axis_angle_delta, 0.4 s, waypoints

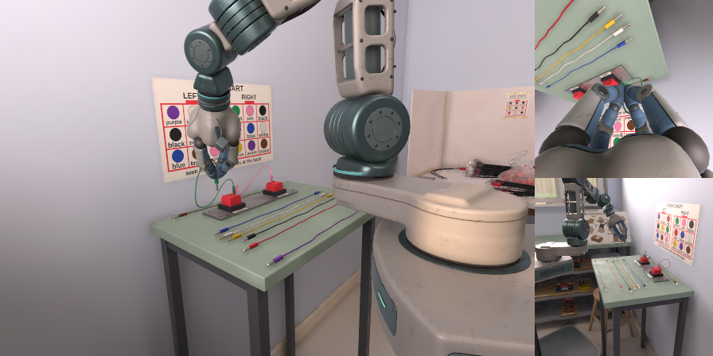R 494 -158 1005, 23 -44 -87, 92 -20 35, 1, tips 0 -8 159, 8 0 160, 0 12 161, -11 0 161. Base. Camera 239 434 1120, 22 -95 -22, -98 -22 -4

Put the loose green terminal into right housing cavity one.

position: -7.2 -6.5 4.8; rotation: 0.06 0.06 1.00 25.4; gripper: 0.0; thumb: 0.0 1.0 -0.5; index: -1.4 0.0 -0.8; middle: 0.0 -1.5 -0.8; ring: 1.6 0.0 -0.8
base: 0.0 0.0 0.0
